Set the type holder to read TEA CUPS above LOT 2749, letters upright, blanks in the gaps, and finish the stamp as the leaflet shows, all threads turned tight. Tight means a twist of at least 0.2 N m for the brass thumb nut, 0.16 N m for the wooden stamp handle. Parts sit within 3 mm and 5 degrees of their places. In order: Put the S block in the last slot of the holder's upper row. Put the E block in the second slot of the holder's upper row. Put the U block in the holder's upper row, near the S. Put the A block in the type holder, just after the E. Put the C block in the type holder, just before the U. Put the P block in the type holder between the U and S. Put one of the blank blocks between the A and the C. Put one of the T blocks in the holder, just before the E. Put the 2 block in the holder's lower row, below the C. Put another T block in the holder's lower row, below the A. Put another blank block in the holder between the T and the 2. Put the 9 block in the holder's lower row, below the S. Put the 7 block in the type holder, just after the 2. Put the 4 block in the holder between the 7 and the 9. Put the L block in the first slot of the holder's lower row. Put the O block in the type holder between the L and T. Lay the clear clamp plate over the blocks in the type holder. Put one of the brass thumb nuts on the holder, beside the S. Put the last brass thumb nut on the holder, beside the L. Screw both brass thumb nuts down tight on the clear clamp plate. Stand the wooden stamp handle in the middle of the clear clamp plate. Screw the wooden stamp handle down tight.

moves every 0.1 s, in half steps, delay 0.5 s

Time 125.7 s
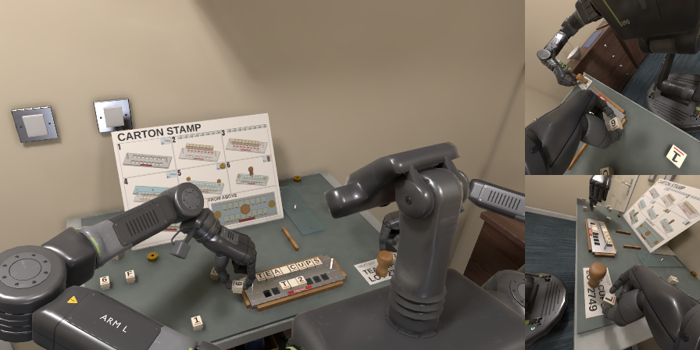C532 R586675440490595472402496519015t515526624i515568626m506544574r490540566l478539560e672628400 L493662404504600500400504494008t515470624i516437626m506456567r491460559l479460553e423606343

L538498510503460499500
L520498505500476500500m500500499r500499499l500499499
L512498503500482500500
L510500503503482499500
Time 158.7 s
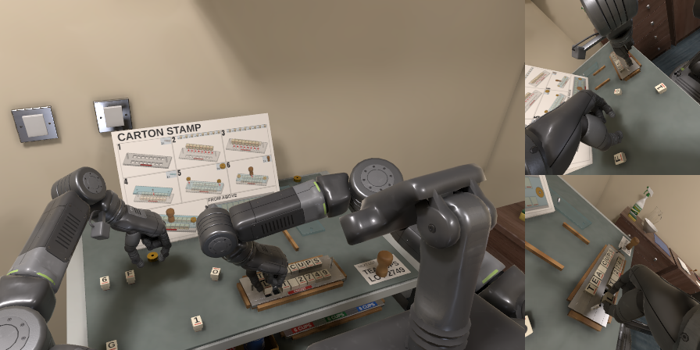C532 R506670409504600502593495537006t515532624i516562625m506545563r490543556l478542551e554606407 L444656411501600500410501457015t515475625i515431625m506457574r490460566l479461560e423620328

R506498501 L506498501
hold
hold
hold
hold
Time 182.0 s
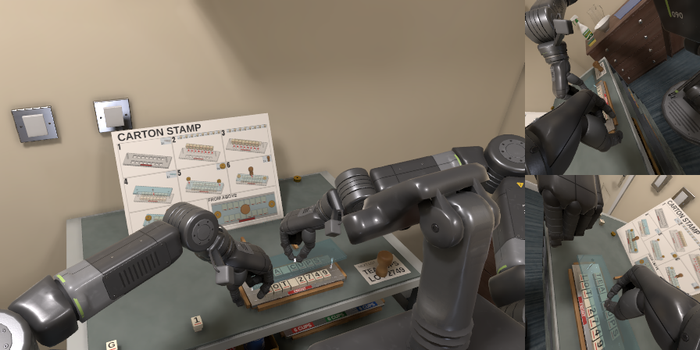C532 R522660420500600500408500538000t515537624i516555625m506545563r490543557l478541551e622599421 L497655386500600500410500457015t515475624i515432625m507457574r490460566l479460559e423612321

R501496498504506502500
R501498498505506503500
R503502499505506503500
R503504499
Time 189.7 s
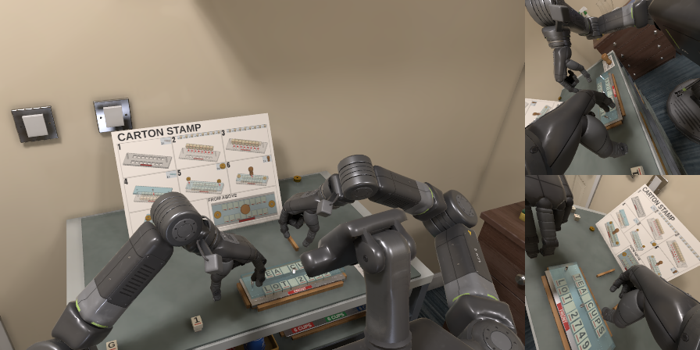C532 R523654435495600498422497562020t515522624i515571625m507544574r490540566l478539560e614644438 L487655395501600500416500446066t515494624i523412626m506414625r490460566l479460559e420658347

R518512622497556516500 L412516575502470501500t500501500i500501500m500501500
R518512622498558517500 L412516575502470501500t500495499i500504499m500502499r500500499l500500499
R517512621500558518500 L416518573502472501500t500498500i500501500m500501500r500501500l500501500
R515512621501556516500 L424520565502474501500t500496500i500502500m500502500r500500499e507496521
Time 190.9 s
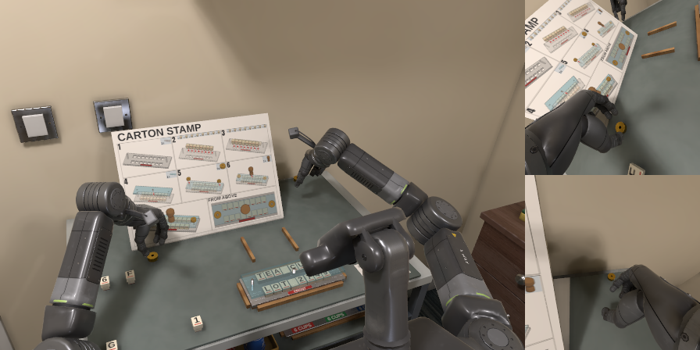C532 R532663516463592514534499594021t515522624i515571625m507544574r490540566l478539560e600648440 L436669438501600501459501409034t515478624i523429625m506429626r490460566l479461559e422661350

R501508498
hold
hold
L503498499
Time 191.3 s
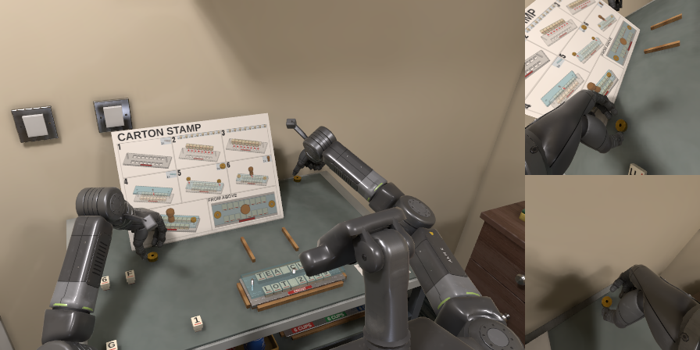C532 R535668533462588528557499582021t515522624i515571625m507544574r490540566l478539560e587648439 L436671438501600501459501409034t515478624i523429625m506428626r490460567l479461560e422662350

hold
R500498496
hold
hold
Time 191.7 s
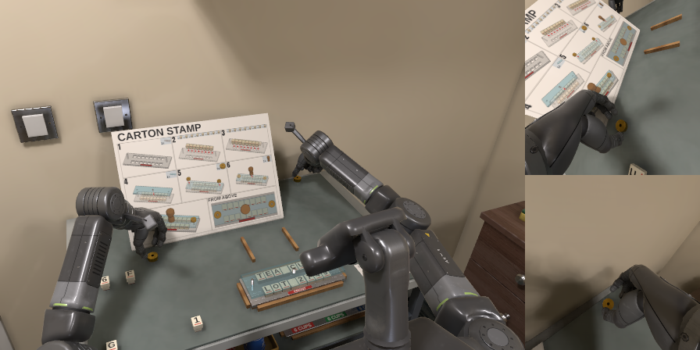C532 R534670533462588529558498581021t515522624i515571625m507544574r490540566l478539560e587649439 L436671438501600501459501409034t515478624i523429625m506428626r490460567l479461560e422662350

hold
R504506497 L504510497
R505516498 L504524497
R505524498 L503526499
R504524497 L503520499
R502520496 L503510499
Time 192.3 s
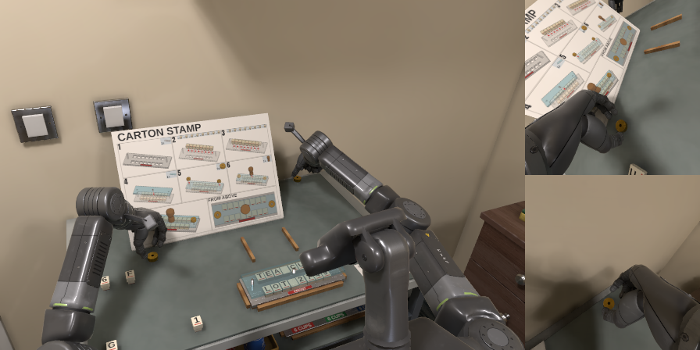C532 R534670533462588529558498581021t515522624i515571625m507544574r490540566l478539560e587649439 L436671438501600501459501409034t515478624i523429625m506428626r490460567l479461560e422662350

R504514497
hold
R503500499499500502500
hold
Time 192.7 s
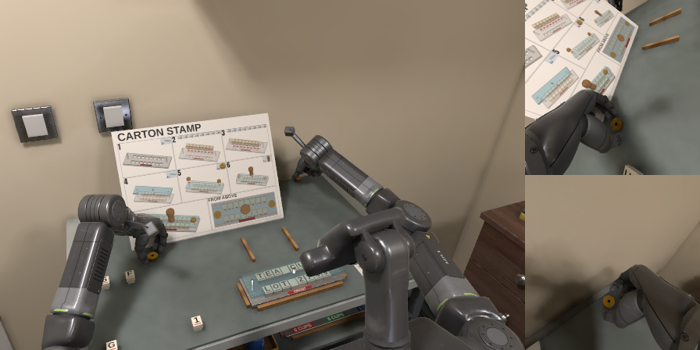C532 R534675533462588529558498581021t515522624i515571625m507544574r490540566l478539560e589652439 L436677438501600501459501409034t515478624i523429625m506428626r490460567l479461560e421665348

hold
Rt501503500i500497500 Lt500498500i500502500m500504499
Rt501506500i500495500 Lt500495500i500504500m500506499
Rt500505500
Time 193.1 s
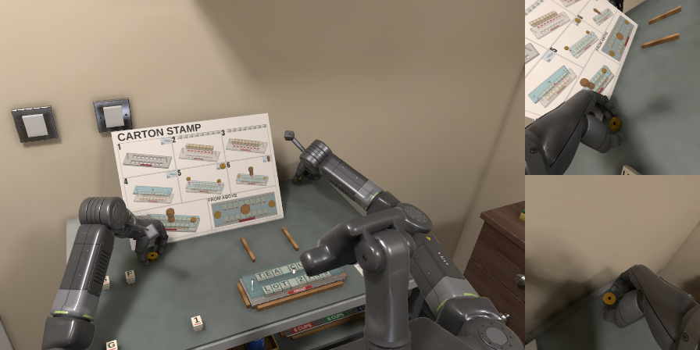C532 R534677533462588529558498581021t515522624i515571625m507544574r490540566l478539560e589654439 L436677438501600501459501409034t515478624i523429625m506428626r490460567l479461560e421665348

Rt500505500i500495500 Lt500495500i500504500m500504500
Rt500504500i500495500 Lt500496500i500504500m500504500
Rt500504500i500495500 Lt500496500i500504500m500504500
Rt499504500i500497500 Lt500495500i500504500m500504500
Rt499503499i500496499 Lt500495500i500504500m500499500
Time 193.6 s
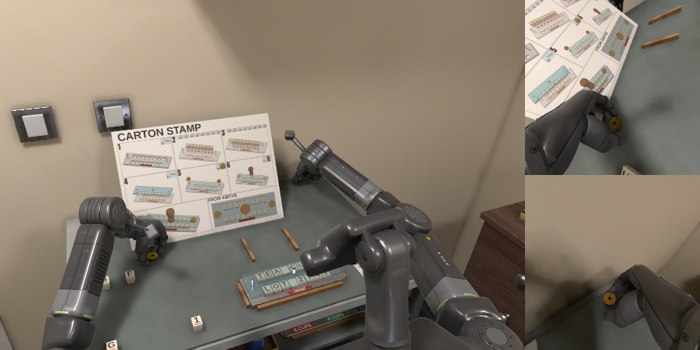C532 R534677533462588529558499581016t515525624i515568626m507544574r490540566l478539560e589654439 L436677438501600501459501409029t515476624i523431625m506433625r490460567l479461560e421665348

Rt500508498i501492498m500500499r500500498l501500498 Lt500499500i500504500
Rt501512496i502487496m500500497r500500497 Lt500495499i500501500m500502500r500500499
Rt500509497i501491497l501501497 Lt501490497i499503499m500505499r500500498l500499499
Rt500505499i501495499m500500497r500500497l501500497 Lt501485496i499504498m500507498r500500497l501500497
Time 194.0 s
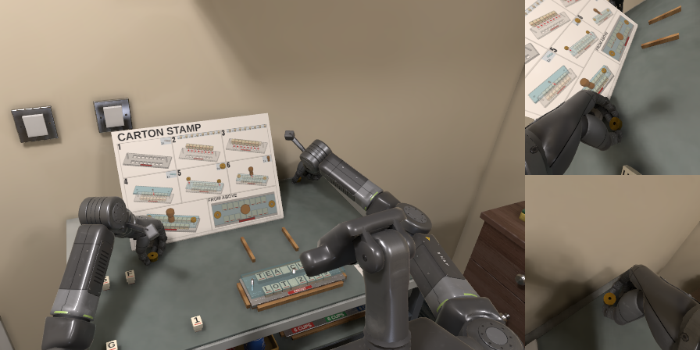C532 R534677533462588529558499581012t516528625i515564626m507544574r490540566l478539560e589654439 L436677438501600501459501409022t515473625i524436625m506437625r490460567l479461560e421665348

R504494497m500500497r500500497 L501496498t501485496i499505498r500500497
R504484497i501495499m500500497l500500498 L503486499i499506498m500507497r500500497l501499497
R503470495502498501500m500500497r500501498l500501498 L505470498500498500500t501488497m500506498r500500497l501500497
R503448484502492501500e511474501 L515446492500492500500r500500497
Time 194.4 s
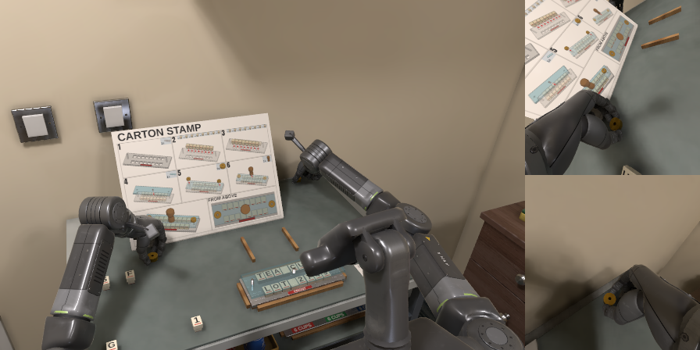C532 R534677533462588529558499581010t516529624i515563626m507544572r490540564l479539558e589654439 L436677438501600501459501409020t515473625i524437626m506437625r490460566l479461559e421665348

R506434470500482500500 L529430485501484503500r500500497l500500498
R511444445500466500500t500507498i500494498m500500498r500501499l500501499 L557442474501472503500r500500497l500500498
R513468422500452500500t500506498i500495498 L579464465500458500500
R518484409500442500500t501507498i501493498r500501499 L595478460500448500500t501486496m500507497r500499498l500499498
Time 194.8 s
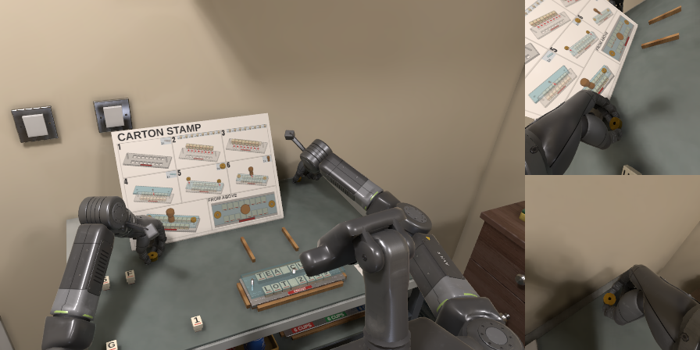C532 R534675533462588529558499581011t515528624i516563626m507544569r490540561l479539555e589652439 L436676438501600501459501409018t515471624i524437625m506438625r490460563l479461556e422664349

R516488394497432501500t501508498i501492498r499501498l500500499e603526490 L609480455500440500500
R517490384497424501500t501509498i501490497m500501498l500500498e597524483 L621482448498434499500r499499498
R516490376497420501500t501511498i502489497r500501498l500501498e583524480 L626484446499430497500r499499499l500499499e531436555
R515488378500420500500t501512497i502488496r500501498e565522480 L626482448501430498500e545400559
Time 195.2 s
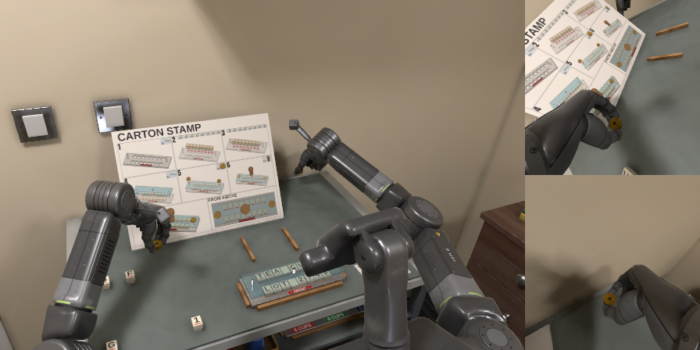C532 R535664524457588522543498590010t515528624i515563626m507544566r490541560l479541554e604651440 L445664434500600501474501403018t515471624i524437625m506438625r491460559l479461553e421659348

R512490379500420500500t501513497m500500499 L621484448500432500500e566374561
R510488378497420501500e521512494 L610490451498438499500r500498499l500499500e578370551
R509490376497420501500e520518492 L589506459498448499500e576392539
R508490377497422501500e511516496 L558518472498464499500e558430523
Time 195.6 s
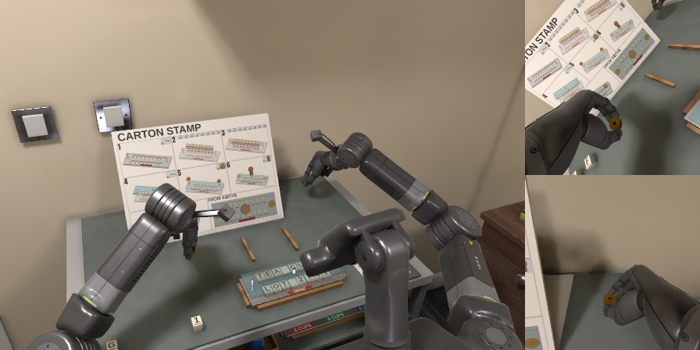C532 R538662501452588499494498600010t515529624i515563625m507545565r490542558l478541552e625656437 L468661424499600501518501402018t515471624i524437625m507438625r490459557l479460552e424651354

R508488375497420501500 L528524484498482499500e531466510
R506488378498422499500 L505520494e506492501
R504488377498422499500 L499510497e498500499
R504496386498430499500
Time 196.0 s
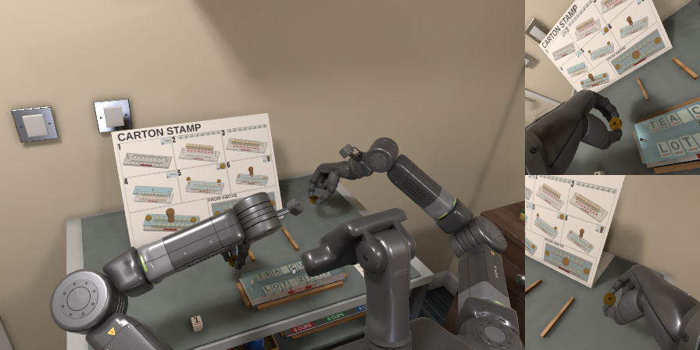C532 R541660474461588473441498581010t515529624i515563625m507545563r490543556l478542551e634660434 L493659414498600502561502421018t515471624i524437625m507438625r490458556l478458551e439626365

R504510409497442501500
R503522435497458501500
R501524470
R499520488t501511497i501490497
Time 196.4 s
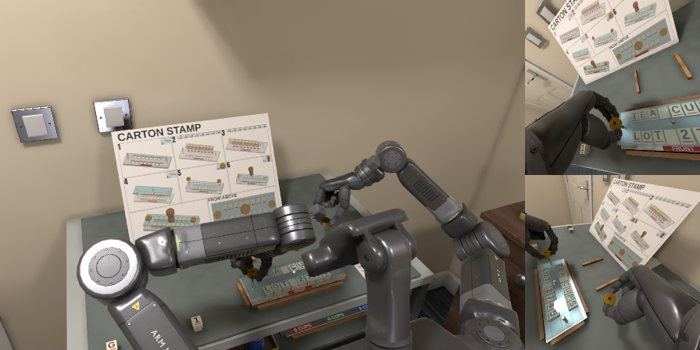C532 R544658448482588457407499536010t515529624i515563625m507545563r490543556l478542551e632662434 L498664411498600501570502429018t515471624i524437625m507438625r490457556l478458551e443621366

R499510497t501509498i501491498m499500499
Rt501505499i501495499
Rm500500501r500500501
Rm500500502l500499501
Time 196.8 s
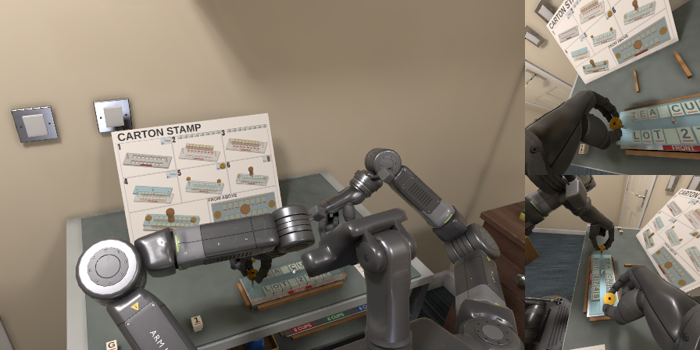C532 R546661431499588452400499500010t515529624i515563625m507545563r490543556l478542551e630665435 L498664411498600500570502429018t515471624i524437625m507438625r490457556l478458551e443621366

R499498497500498500500m500500503r500499502
hold
L497498496
hold
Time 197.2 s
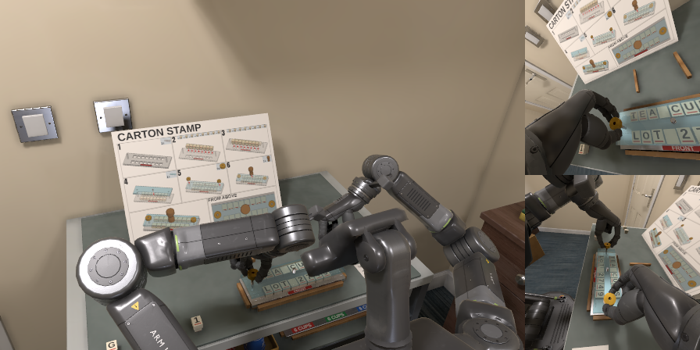C532 R546664430499588452400499500011t516529624i515563625m506545563r490543556l478542551e630666435 L498664411498600500570502429018t515471624i524437625m507438625r490457556l478458551e443621366

hold
hold
R498498499
R498502499501500498500 L501502498e502494496
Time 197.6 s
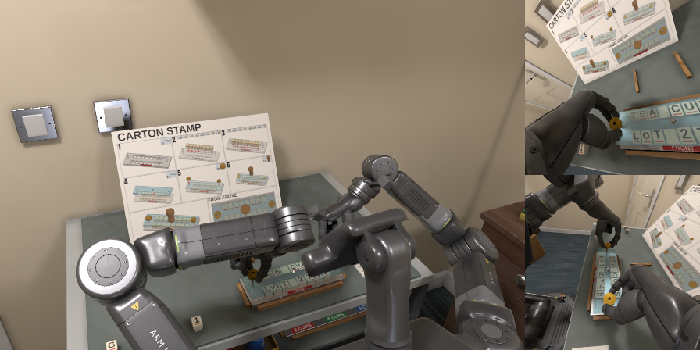C532 R546664430499588452400499499011t516528624i516563625m506545565r490542558l478541552e630666435 L498664411498600500570502429018t515471624i524437625m507438625r490457556l478458551e443621366

R496506498 L503506499e502492496
R499508497 L501508498e503490495
R499506497 L501508498e501490494
R499496497 L499498497e499504502
L499496497
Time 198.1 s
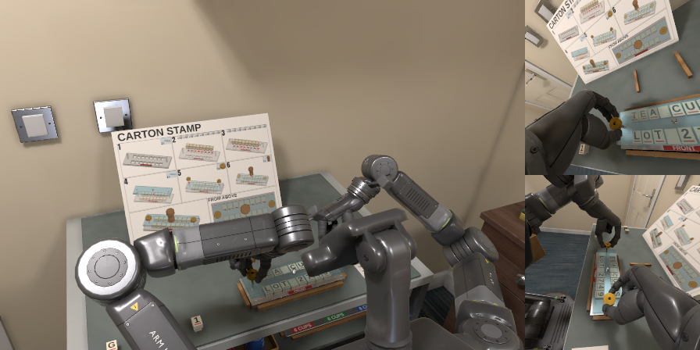C532 R545664431500588452400499499011t516528624i516563625m506545565r490542558l478541552e630667435 L498664411498600500570501429018t515471624i524437625m507438625r490457556l478458551e443621365

hold
hold
hold
R501498498
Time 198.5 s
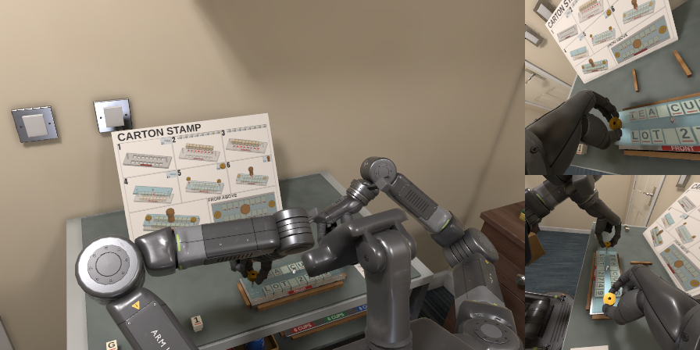C532 R545665431500588452400499499011t516528624i516564625m506545565r490542558l478541552e630667435 L498666411498600500570502429018t515470624i524437625m507437625r490457556l478458551e443619364

hold
R499500497 L499502497
R499504497 L499506497t501487497m499508497e500494496
R499508497 L499508497e502488492
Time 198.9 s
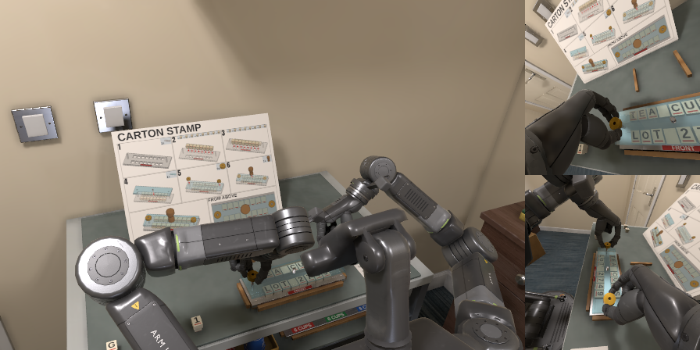C532 R545665431500588452400499499011t516528624i516564625m506545565r490542558l478541552e630667435 L498665411498600500570502429018t515470624i524437625m507438625r490457556l478458551e443620365

R501508498 L501508498e503488493
R501508498 L501506498e502494496
R499506497
R499502497
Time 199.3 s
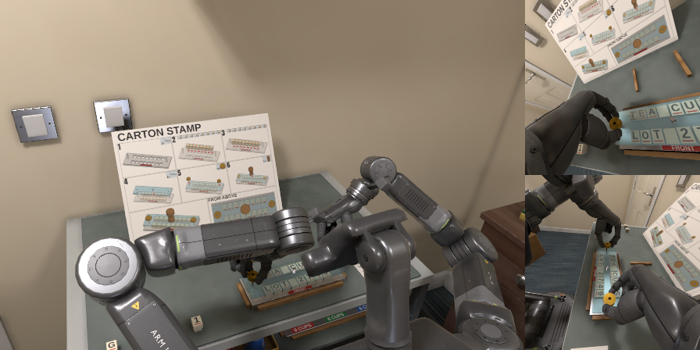C532 R545666431500588452400499499011t516528624i516564625m506545565r490542558l478541552e630667435 L498666411498600500570501429018t515470624i524437625m506438625r490457556l478458551e443619364

hold
Rt500507498l501500501
Rt500509498i500493498r500501499l501500500
Ri501493498m500500499
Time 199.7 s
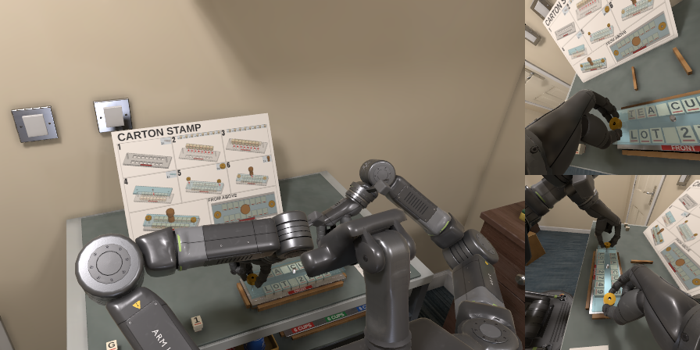C532 R545668431500588452400499499011t516528624i516563625m506545565r490542558l478541552e631668434 L498667411498600500570502429018t515471625i523438625m506438625r490457556l478458551e443617363

Rt500504499i500497499l500500499
Rt500499500i500501500m500500501r500499500l499500500
Rm500500501r500499501
Rt500498500i500502500
Rt500498500i500502500
Rt500496500i500504500
Rt500496500i500505500m500500502r500500502l501500502
Rt500498500m500501504l501499505
Rm500499506
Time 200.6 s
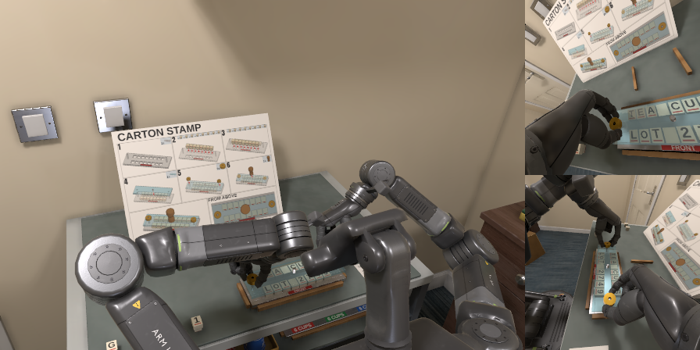C532 R545668431500588452400499499013t516527624i515565625m506545566r490542558l477541552e630668434 L498668411498600500570501429018t515471625i523438625m506438625r490457556l478458551e443617363

Rm500499505r500500502l500500503
R501488498m500499504l500500502
R501474498r500500502
R499458497m500500502r500500502
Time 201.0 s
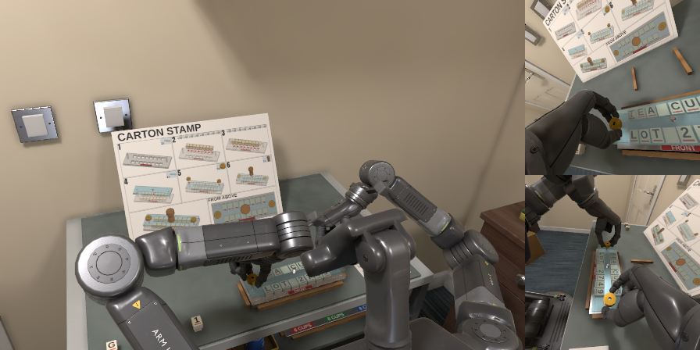C532 R545668431500588452400499499019t516523624i515570625m506545567r490541560l478540554e631668434 L498667411498600500570502429018t515471625i523438625m506438625r490457556l478458551e443617363

R499446497r500500502l501500501
R499448497r500500502
R501464498r500500502
R501482498l500499501
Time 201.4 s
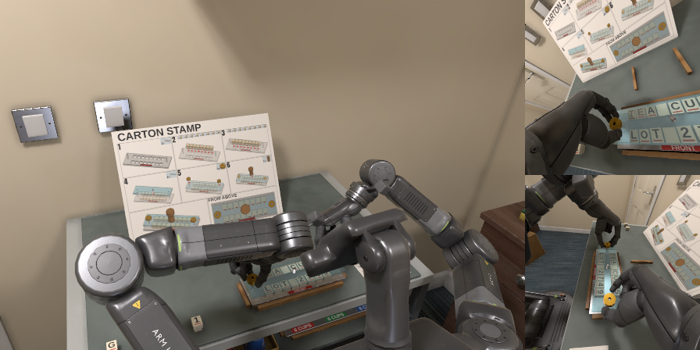C532 R545666431500588452400499499019t516523624i515570625m506544573r490541562l478540558e630667435 L498667411498600500570502429018t515471625i523438625m506438625r490457556l478458551e443617363

Rr500499501
R499496497r500499501
hold
hold
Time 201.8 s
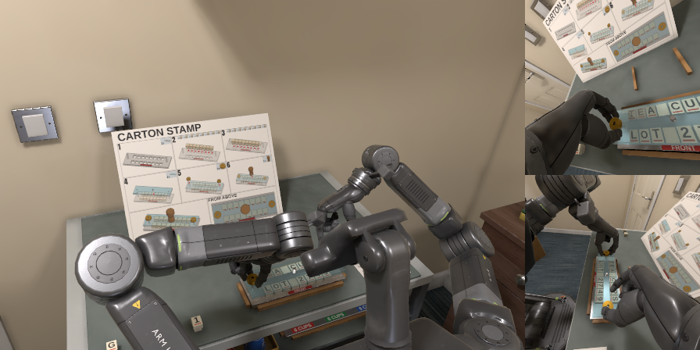C532 R545656431500588452400499499019t516523624i515570625m506543574r490541564l479540559e627663436 L498667411498600501570502429018t515471625i523438625m506438625r490457556l478458551e443617363

hold
Rt499500500i500501500
Rt499495501i500507502m499500507
Rt499483502i502516502m499504524
Rt500472500i505527500m497535546
Rt500470497i505528497m500559543
Ri506520497m501557527
Ri504509498m503532505
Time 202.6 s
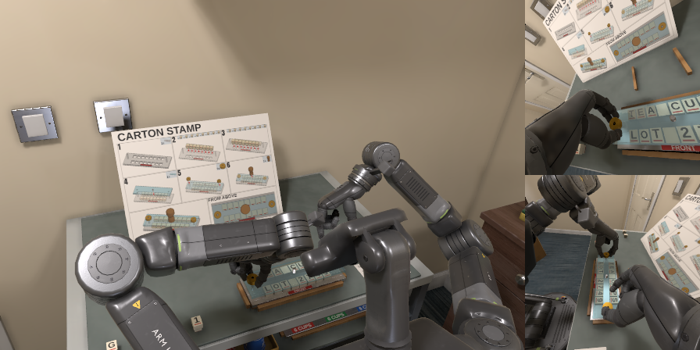C532 R545655431500588452400499499021t515522625i515572626m506543575r490540566l478539560e626662436 L498667411498600500570502429018t515471625i523438625m506438625r490457556l478458551e443617363

Rm502513499
hold
Rm500503500
hold
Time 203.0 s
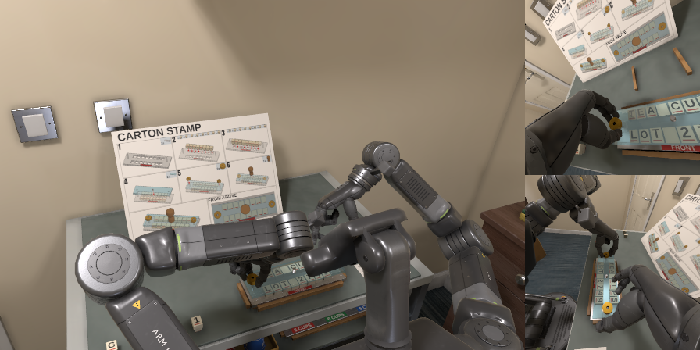C532 R545656431500588452400499499083t515494624i520601626m504584624r490540566l478539560e626662436 L498667411498600500570502429018t515471625i523438625m506438625r490457556l478458551e443617363

hold
hold
hold
hold
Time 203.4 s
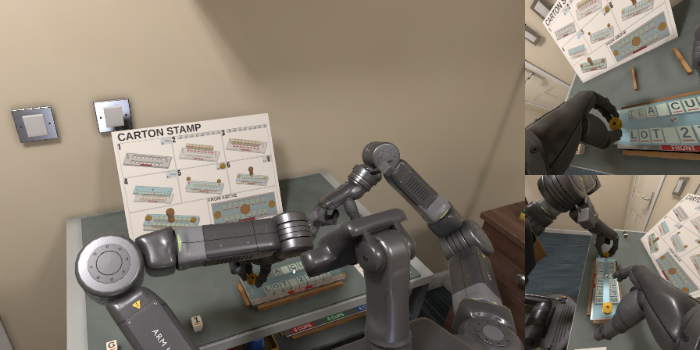C532 R545656431500588452400499499096t515488623i523606624m506606625r490540566l478539560e626662436 L498667411498600500570502429018t515471625i523438625m506438625r490457556l478458551e443617363

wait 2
R500498496503494499500t500512502i500494501m500494500
R500498496509486500500t500518502i500489501m500488500
R498498495517472502500t500517501i500488500m500487500
R498498495522460504500t500513500i501489500m500487500
R497498492529446510500t500512500i501488500m500487500
R500498491533436514500t500514500i500487500m500488500e463486508
R501502489534432517500t500513500i500488500m500488500e478478505
R503504490531436519500t500504500i500488500m500488500e490478502
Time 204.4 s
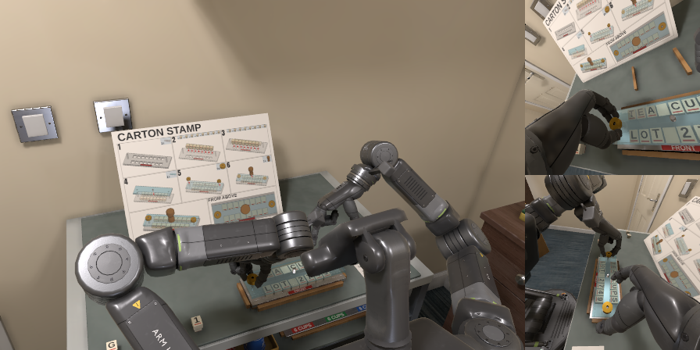C532 R545656431503590456400500492082t515501624i523597626m506598625r490540566l478539560e625662437 L498667411498600500570502429018t515471625i523438625m506438625r490457556l478458551e443617363

R503508493523444520500t500502500i500495500m500490500e500486500
R503512495518456518500t500502500i500495500m500495500
R502520496510474512500i500497500m500498500
R501522498t501501500i500498500m500499500
